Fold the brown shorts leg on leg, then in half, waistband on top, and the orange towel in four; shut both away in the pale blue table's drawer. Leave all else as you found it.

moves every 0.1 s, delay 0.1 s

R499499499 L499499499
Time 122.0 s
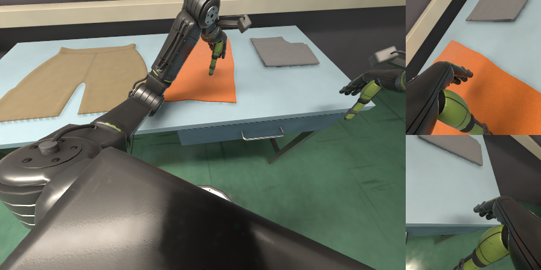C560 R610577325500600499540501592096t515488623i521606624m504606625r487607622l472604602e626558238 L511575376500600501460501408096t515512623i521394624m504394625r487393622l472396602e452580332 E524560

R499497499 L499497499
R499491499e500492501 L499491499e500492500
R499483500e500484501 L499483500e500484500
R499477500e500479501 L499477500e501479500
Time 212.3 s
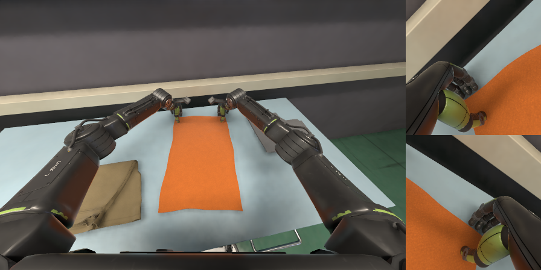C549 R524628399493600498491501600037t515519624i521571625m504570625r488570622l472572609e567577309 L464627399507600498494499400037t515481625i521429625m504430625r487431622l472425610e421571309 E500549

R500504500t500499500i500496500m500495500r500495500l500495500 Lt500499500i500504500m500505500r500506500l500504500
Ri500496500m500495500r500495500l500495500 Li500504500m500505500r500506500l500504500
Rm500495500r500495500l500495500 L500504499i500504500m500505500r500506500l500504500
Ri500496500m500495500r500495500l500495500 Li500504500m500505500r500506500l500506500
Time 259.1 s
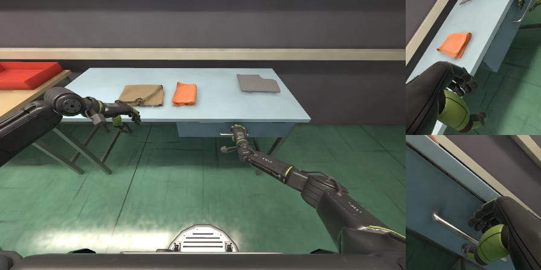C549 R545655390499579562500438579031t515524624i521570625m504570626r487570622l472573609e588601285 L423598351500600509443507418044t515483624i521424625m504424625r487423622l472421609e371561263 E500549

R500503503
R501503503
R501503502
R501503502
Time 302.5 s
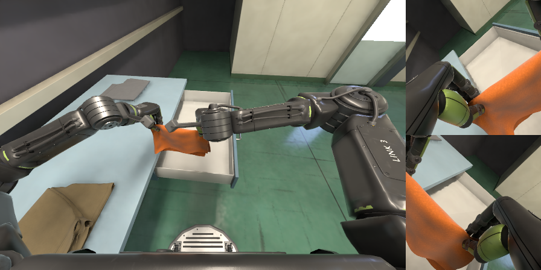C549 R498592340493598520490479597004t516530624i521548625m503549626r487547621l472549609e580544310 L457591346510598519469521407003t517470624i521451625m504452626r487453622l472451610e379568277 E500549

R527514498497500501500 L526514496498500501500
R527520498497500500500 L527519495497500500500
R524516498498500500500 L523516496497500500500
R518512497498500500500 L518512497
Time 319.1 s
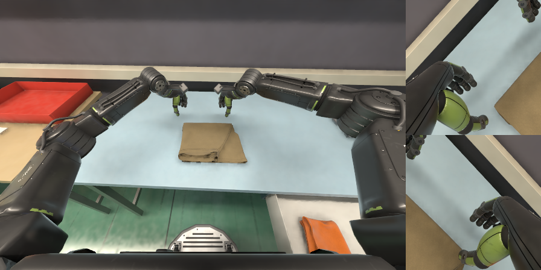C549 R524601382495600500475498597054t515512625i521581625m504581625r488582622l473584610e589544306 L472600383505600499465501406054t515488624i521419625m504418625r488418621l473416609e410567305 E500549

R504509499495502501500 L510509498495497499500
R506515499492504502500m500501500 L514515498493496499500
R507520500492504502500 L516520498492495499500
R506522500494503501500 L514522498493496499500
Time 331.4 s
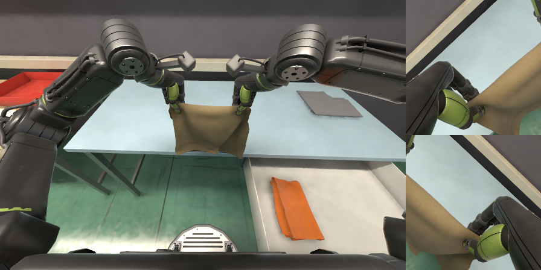C549 R526566339491600500482498598003t516532624i521550626m504549626r487548622l472549609e608527287 L479564341508600500475502403005t516472624i521452625m505452625r487451622l472451609e404554301 E500549

B458483498
B467487499
B477491499
B488495500
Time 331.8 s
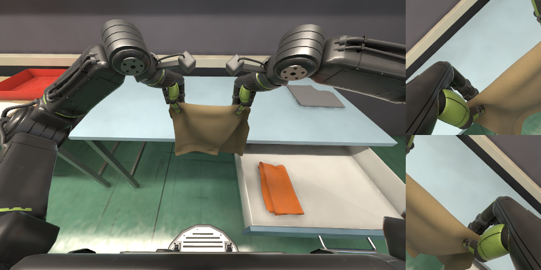C549 R526566340491600501482498598003t516532624i521550626m504549626r487548622l472549609e606527292 L479564341508600500475502403005t516472624i521452625m505452625r487451622l472451609e402554305 E500549

B496497500
B499495500
B497489500
B494482500
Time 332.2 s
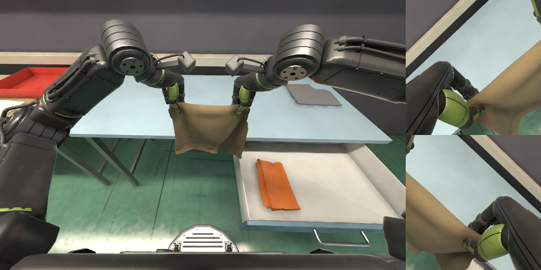C549 R526566340492600500482498598003t516532624i521550626m504549626r487548622l472549609e609527289 L480565341509600500475502403005t516472624i521452625m505452625r487451622l472451609e405554303 E500549

B491476500
B489470500
L502498498500500500500 B488465499
B486460499
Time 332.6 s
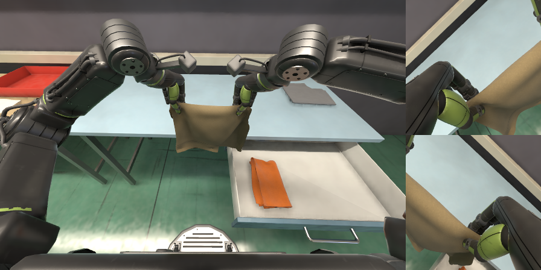C549 R526566339491600500482498598003t516532624i521550626m504549626r487548622l472549609e608527289 L480564340508600500475502403005t516472624i521452625m505452625r487451622l472451609e404554304 E500549

B485456500
B483451500
B482447500
B481444499
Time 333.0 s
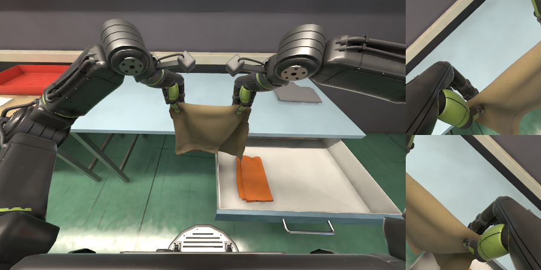C549 R526566339492600500482498598003t516532624i521550626m504549626r487548622l472549609e608527289 L480564340509600500475502403005t516472624i521452625m505452625r487451622l472451609e404554303 E500549

B480441499
B479439499
B478437500
B478436500
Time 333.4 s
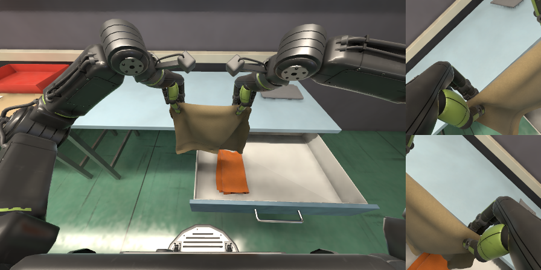C549 R526566339491600500482498598003t516532624i521550626m504549626r487548622l472549609e607527290 L480564340509600500475502403005t516472624i521452625m505452625r487451622l472451609e403554303 E500549

B478436499
B477435499
B478436500
L500498498 B478437500
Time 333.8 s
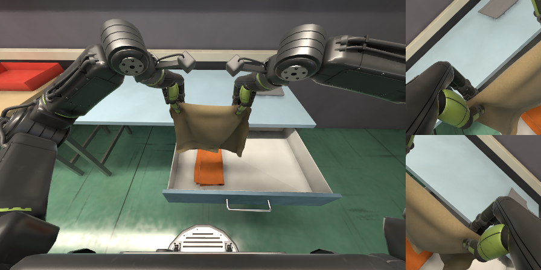C549 R526566339491600500482498598003t516532624i521550626m504549626r487548622l472549609e610527289 L479564341509600500475502403005t516472624i521452625m505452625r487451622l472451609e406554302 E500549

B479438499
B479440499
B480443500
B482446500
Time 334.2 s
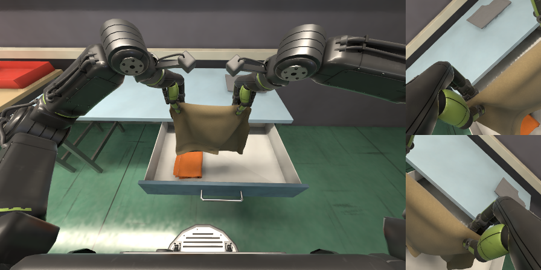C549 R526566340491600500482498598003t516532624i521550626m504549626r487548622l472549609e607527290 L480564340508600500475502403005t516472624i521452625m505452625r487451622l472451609e403554304 E500549

B483451500
B484455499
B486459499
B488464500
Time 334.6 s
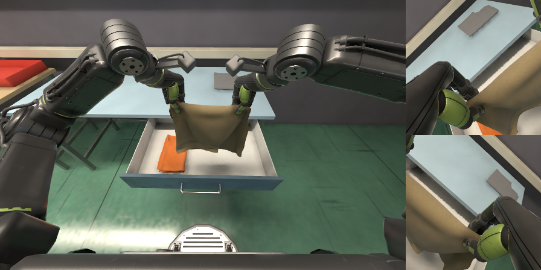C549 R526566340491600500482498598003t516532624i521550626m504549626r487548622l472549609e608527289 L479564341508600500475502403005t516472624i521452625m505452625r487451622l472451609e405554303 E500549

B490470500
B492476500
B493481500
B495487500
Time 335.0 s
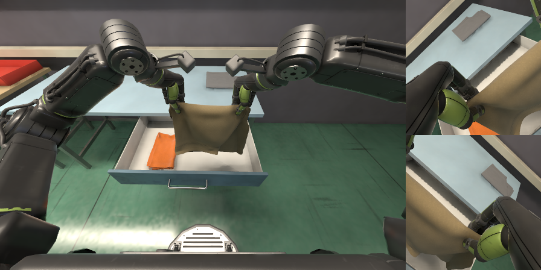C549 R526566340491600500482498598003t516532624i521550626m504549626r487548622l472549609e607527290 L479564341508600500475502403005t516472624i521452625m505452625r487451622l472451609e403554303 E500549

B498494500
hold
hold
hold
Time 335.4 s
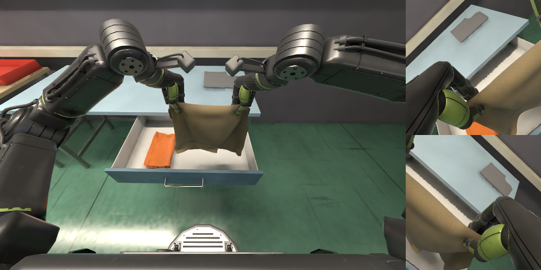C549 R526566340491600500482498598003t516532624i521550626m504549626r487548622l472549609e606527290 L479564341509600500475502403005t516472624i521452625m505452625r487451622l472451609e402554304 E500549

hold
hold
hold
hold
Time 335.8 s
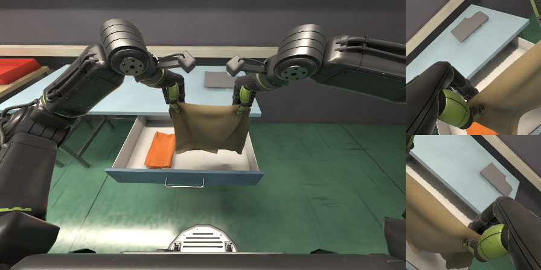C549 R526566339491600500482498598003t516532624i521550626m504549626r487548622l472549609e607527290 L480564340509600500475502403005t516471624i521452625m505452625r487451622l472451609e403554304 E500549

hold
hold
hold
hold
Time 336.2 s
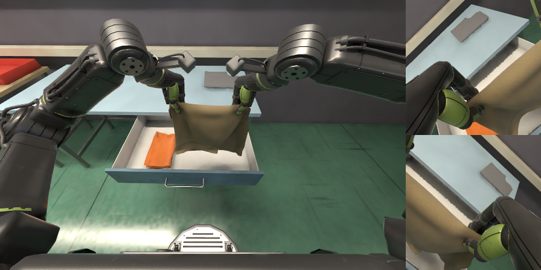C549 R526566339491600500482498598003t516532624i521550626m504549626r487548622l472549609e607527290 L480564340509600500475502403005t516471624i521452625m505452625r487451622l472451609e403554304 E500549

hold
hold
hold
hold
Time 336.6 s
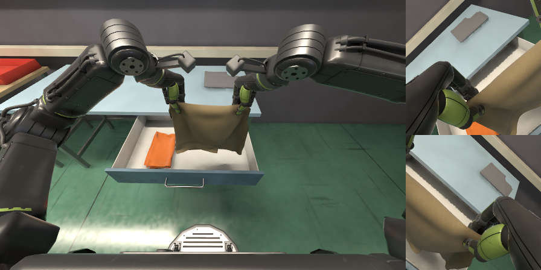C549 R526566339491600500482498598003t516532624i521550626m504549626r487548622l472549609e607527290 L480564340509600500475502403005t516471624i521452625m505452625r487451622l472451609e403554304 E500549

hold
hold
hold
hold
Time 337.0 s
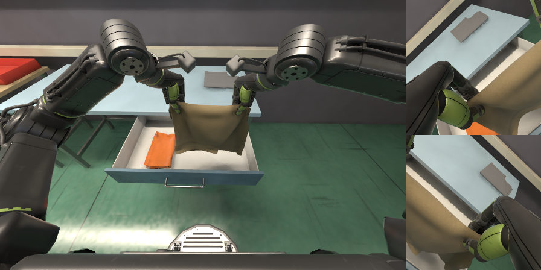C549 R526566339491600500482498598003t516532624i521550626m504549626r487548622l472549609e607527290 L480564340509600500475502403005t516471624i521451625m505452625r487451622l472451609e403554304 E500549

hold
hold
hold
hold
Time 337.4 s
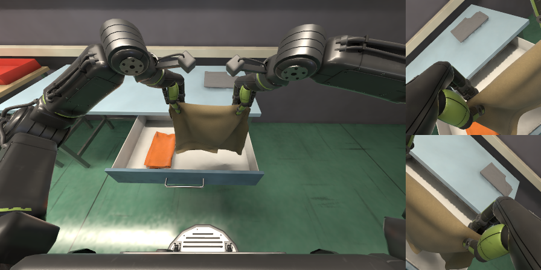C549 R526566339491600500482498598003t516532624i521550626m504549626r487548622l472549609e607527290 L480564340509600500475502403005t516471624i521451625m505452625r487451622l472451609e403554304 E500549

hold
hold
hold
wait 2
R499505499 L499505499
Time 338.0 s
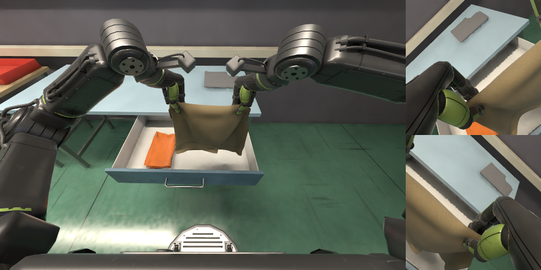C549 R526566339491600500482498598003t516532624i521550626m504549626r487548622l472549609e607527290 L480564340509600500475502403005t516471624i521451625m505452625r487451622l472451609e403554304 E500549

R499513500 L499513500
R500521501 L500522501
R500527501 L500527501
R500529500 L500529500
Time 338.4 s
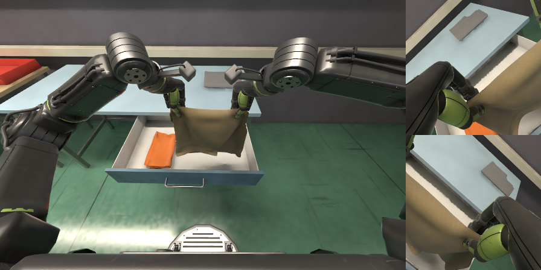C549 R526572340491600500482498598003t516532624i521550626m504549626r487548622l472549609e607530291 L480570341509600500475502403005t516471624i521451625m505452625r487451622l472451609e402557303 E500549

R500529500 L500529500
R500529500 L499530500
R500529499e501512502 L499530499
R500530499e501513502 L500530498
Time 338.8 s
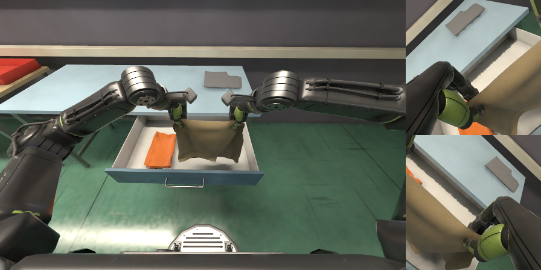C549 R526585341491600500482498598003t516532624i521550626m504549626r487548622l472549609e608537292 L479584342509600500475502403005t516471624i521451625m505452625r487451622l472451609e400565300 E500549

R500530499e499514503 L500530499
R499530499e500516503 L499530499
R499529500e500516503 L499530499
R500529503e499514503 L499529502
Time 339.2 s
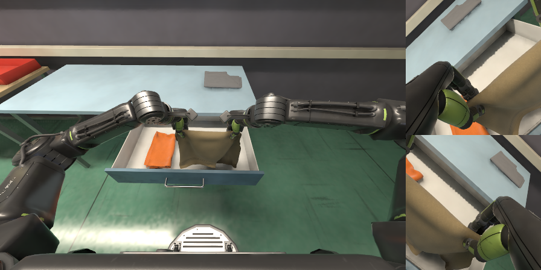C549 R526599341491600500482498598003t516532624i521550626m504549626r487548622l472549609e608543293 L480598342509600500475502403005t516471624i521451625m505452625r487451622l472451609e398572296 E500549

R500528506 L499528506
R500525511 L500525512
R500521517 L500521517
R500518522 L500518521
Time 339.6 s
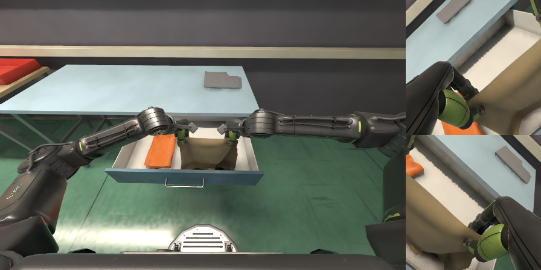C549 R526614345492600500482498598003t516532624i521550626m504549626r487548622l472549609e605551296 L480612346509600499475502403005t516471624i521451625m505452625r487451622l472451609e399579294 E500549

R500514525 L500514524
R500509522 L500509522
R500504516 L500505516
R500501508 L500501508
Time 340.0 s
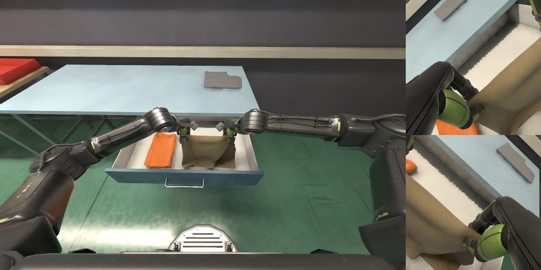C549 R526620354492600500482499598003t516532624i521550626m504549626r487548622l472549609e602553298 L480618355509600499475501403005t516471624i521451625m505452625r487451622l472451609e402581295 E500549

hold
hold
hold
hold
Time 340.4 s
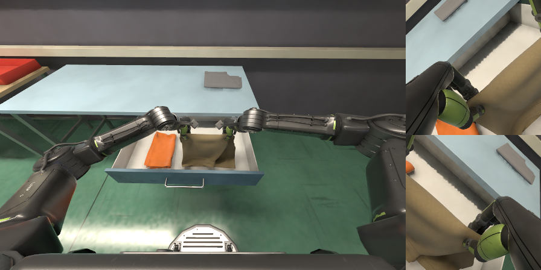C549 R526620356492600500482498598003t516532624i521550626m504549626r487548622l472549609e601554298 L480619357509600500475502403005t516471624i521451625m505452625r487451622l472451609e403581295 E500549

hold
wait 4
R500502504e497498502 L499502504e501497503
R500505510 L499506510
R500510515500500501500 L499510516
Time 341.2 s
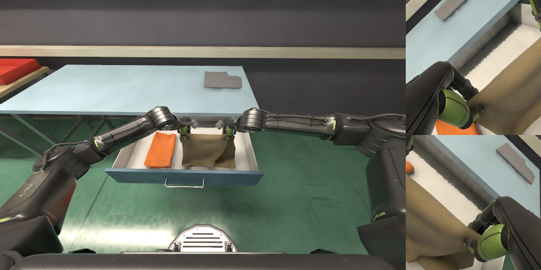C549 R526621357492600500482498598003t516532624i521550626m504549626r487548622l472549609e601553299 L479619358509600500475502403005t516471624i521451625m505452625r487451622l472451609e403580296 E500549

R500513520 L499513519501499500500
R499516521 L499516520
R500516520 L499517520
R500517519 L499517519
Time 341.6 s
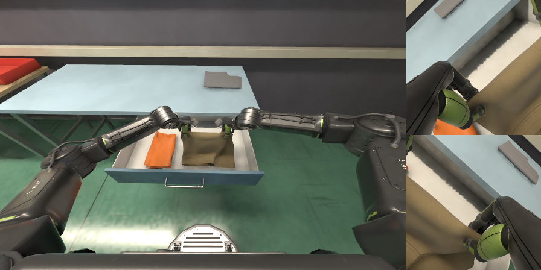C549 R526628367491600500482499598003t516532624i521550626m504549626r487548622l472549609e595558302 L479626368509600500475502403005t516471624i521451625m505452625r487451622l472451609e408582298 E500549

R500517519 L500518518
R500518518502501500500e485509507 L500519517501500501500
R500519517 L499520517
R500520516 L499520516502500500500
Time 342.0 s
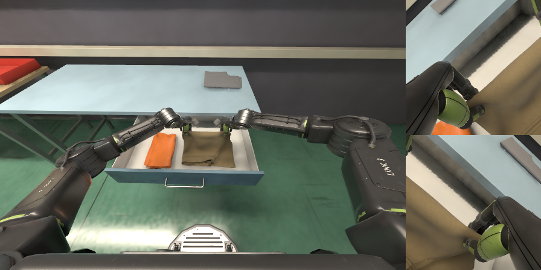C549 R526636375491600501482497598003t516532624i521550626m504549626r487548622l472549609e589562305 L479635376508600500475502403005t516471624i521451625m505452625r487451622l472451609e414585299 E500549

R500520516501500500500 L500520516
R500520516502500500500 L500520516
R500520516 L500520515502500500500
R500521515502500500500 L500521514
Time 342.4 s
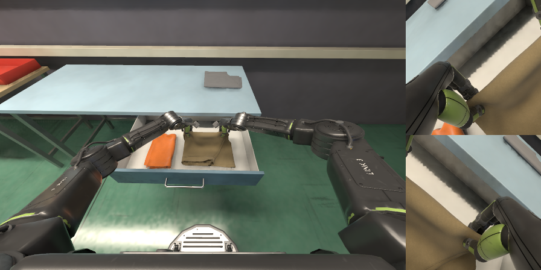C549 R526645382491600502482497598003t516532624i521550626m504549626r487548622l472549609e584567306 L479644383508600501475503403005t516471624i521451625m505452625r487451622l472451609e419587300 E500549

R500521514 L499521514502499500500
R500522514502501500500 L499522514
R500521513 L500522512502500500500
R500517509502500500500 L500518509502500500500
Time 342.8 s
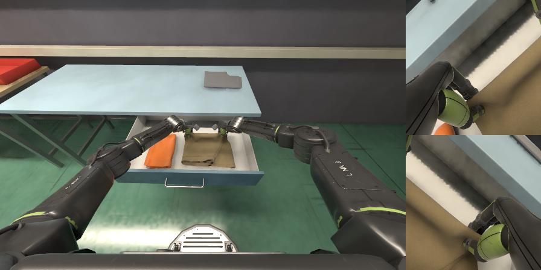C549 R526657390491599504483495598003t516532624i521550626m504549626r487548622l472549609e572576308 L479655391508600504476506403005t516471624i521451625m505452625r487451622l472451609e432589302 E500549

R500512506 L500512505
R500506502 L500505502
hold
hold
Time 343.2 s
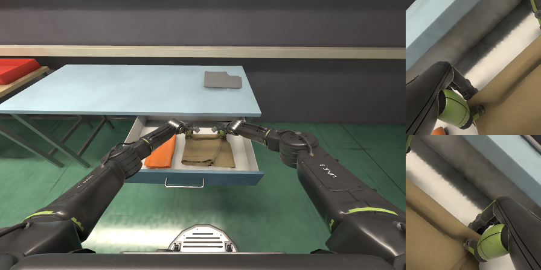C549 R526662393490599505482493598003t516532624i521550626m504549626r487548622l472549609e567579307 L479660394508600505476507403005t516471624i521451625m505452625r487451622l472451609e437590303 E500549

hold
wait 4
R500498497
hold
R500498498
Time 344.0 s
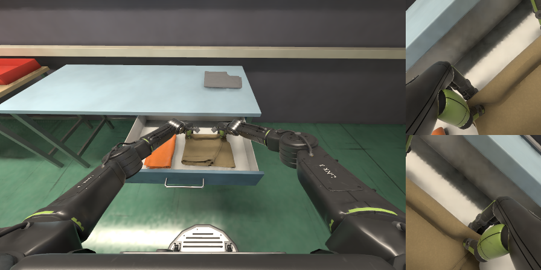C549 R526662392491599505482493598003t516532624i521550626m504549626r487548622l472549609e568579307 L479660394508600505476507403005t516471624i521451625m505452625r487451622l472451609e436590303 E500549

hold
R500498499501500500500t504539480i497475487 L499499499501500500500t504460481m500512493
R500497504503501499500t502528488i498487494m500496496r499506501l498506501 L500497503503500500500t502471489i499512494m499503496r500495500l499495500
R500494509505501499500t500507498i500507501m500511499r500514501l499516501 L501494507505500500500t500491498i500492500m499488501r500489500l497484501
R500488513508501499500t499492501i501518500m500519500r500519501l501522500 L501488513509499499500t498505501i499482501m500483500r500481500l499479501
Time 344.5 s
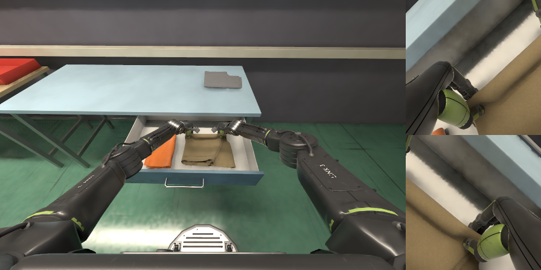C549 R526661394491599507483491598003t516532624i520551626m504549626r487549622l472550609e567579308 L479660395508599507476509403005t517471624i522450625m505451626r487449622l472450609e437590303 E500549

R500483513511501500500t500489501i503518499m501518500r501512499e499497502 L501483514511499499500t498508501i497480499m501481500r501486499l501486500
R499479505t499487501i501516497m500513499r501509499 L501479504507499500500t498511501i498484498m500486499r501490499l501493499
R500476494503500500500t500495500i500506499m500505499r500506499l500503500 L500475495t499505500i499493499m500494499r501495499l501495499e479496500
R499475488t500499500i500501500m500501500 L499475489t500501500i500499500l501496499
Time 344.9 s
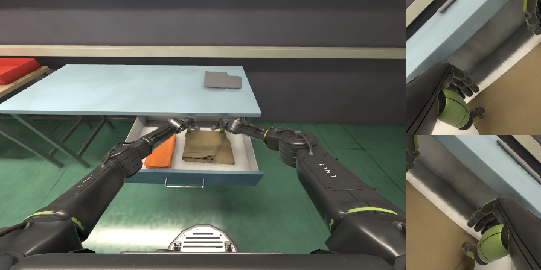C549 R526655399492598519484480597031t515524624i521570625m504570625r488566622l472572609e568577308 L479654400509598519477520405032t515476624i520430625m504430626r487431622l472431610e435589303 E500549

R499476485499500500500t500501500i500498501l500501500 L500475486t500499500i501502501m500501500r500499500
R499476485498500500500 L501476484499501500500
R499478484498500500500 L501478483498501500500
R499479482498499500500 L500479483497500500500i500501500
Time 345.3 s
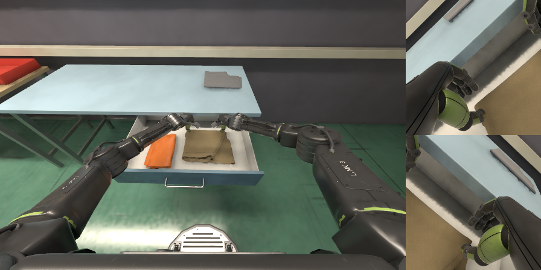C549 R525643393492598518484481597033t515523624i521571625m504571625r487571621l472573609e581570307 L480642394508598519477520405033t515477624i521429625m504429625r488429621l473427609e422587301 E500549

R500479482498499500500 L499479483
R503480482e515486497 L498480483
R505481482499500500500 L497481483
R506481482 L496482483
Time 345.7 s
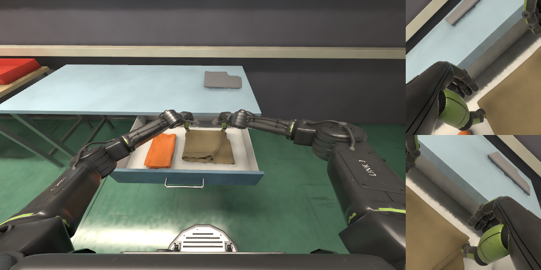C549 R526636387492598517483482597033t515523624i521571625m504571625r487571621l472573609e587566305 L479634387508598517477518404033t515477624i521430625m504429625r488429621l473427609e417586300 E500549

R507481481 L496482482
R508482481500500500500 L495483481e484494496
R509482481 L495483481e484493495
R509483481 L495484481500500500500e486496494
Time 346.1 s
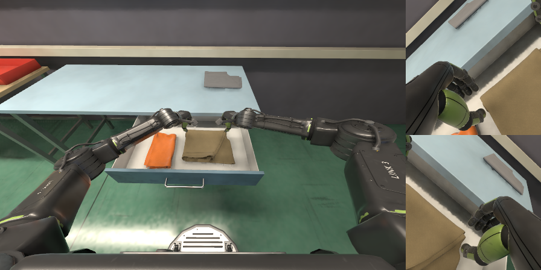C549 R529628379492598517484482597033t515523624i521571625m504571625r487571621l472573609e595561302 L477627380508598517477518404033t515477624i521430625m504429625r488429621l473427609e409585297 E500549

R510483481501500500500 L495484481e486496494
R510485480 L495486481500500500500
R510485480 L496486481501500500500
R510485480500499500500 L496488481
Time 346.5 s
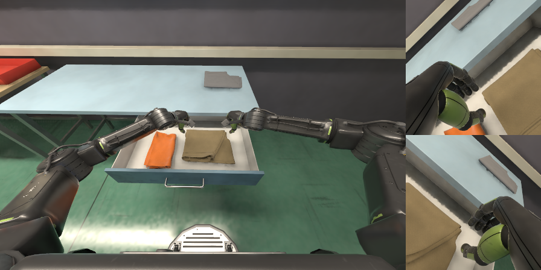C549 R534620370492598518484481597033t515523624i521571625m504571625r487571621l472573609e605557295 L475619371508598518477519405033t515477624i521430625m504429625r488429621l473427609e401582294 E500549

R511487481e515491487 L496489481
R512488481e514490487 L496489480501499500500
R512488480501500500500 L496490480
R513489480 L497491480501500500500
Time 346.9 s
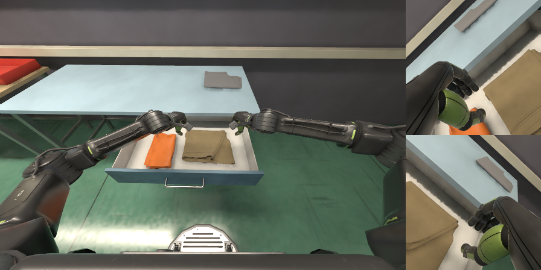C549 R539614362492598518483480597033t515523624i521571625m504571625r487571621l472573609e612554288 L473615362508598519478521405033t515477624i521430625m504429625r488429621l473427609e397582290 E500549

R514489480 L497491480501499501500
R515489480501499499500 L497492479502499501500
R516490481 L496492479502499501500
R516491480 L497493479502499501500
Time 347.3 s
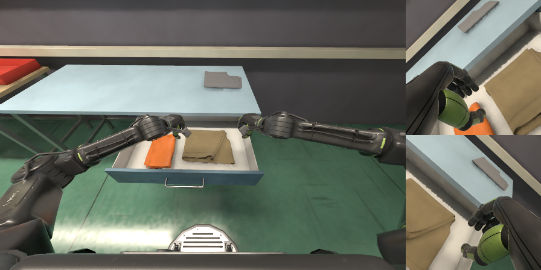C549 R546610353492598520482479596033t515523624i521571625m504571625r487571621l472573609e619552279 L472612354507597522479523405033t515477624i521430625m504429625r488429621l473427609e393582287 E500549

R515492481501500500500 L497494481502499501500
R513494485 L498496484501499501500
R509496489 L498497489
R504497494 L499498494
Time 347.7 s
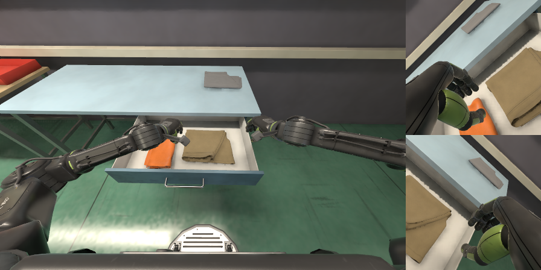C549 R552607347492597521482478596033t515523624i521571625m504571625r487571621l472573609e624552271 L471610347505597524480525405033t515477624i521430625m504429625r488429621l473427609e391582285 E500549

R501498498500499500500 L499499498
hold
hold
R499499499 L499499499501500500500
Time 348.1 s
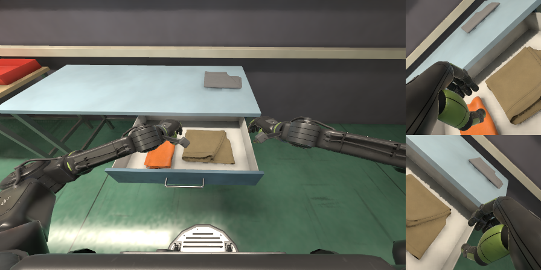C549 R553607346492597521481478596033t515523624i521571625m504571625r487571621l472573609e625551270 L470610346505597524480525405033t515477624i521430625m504429625r488429621l473427609e391582285 E500549

hold
L500499499
R499499500
hold
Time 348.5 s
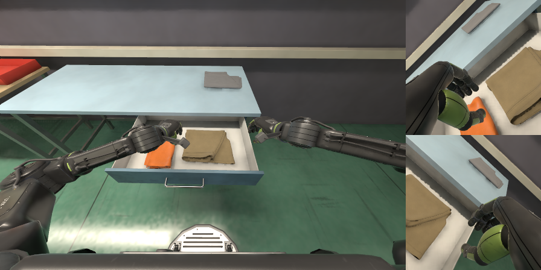C549 R553607346492597521482478596033t515523624i521571625m504571625r487571621l472573609e625551270 L470610346505597525480525405033t515477624i521430625m504429625r488429621l473427609e391583285 E500549

hold
L499499498
L500501490501499500500e498500499
L501504481502498500500e496504495
L502507471504498500500e498510490
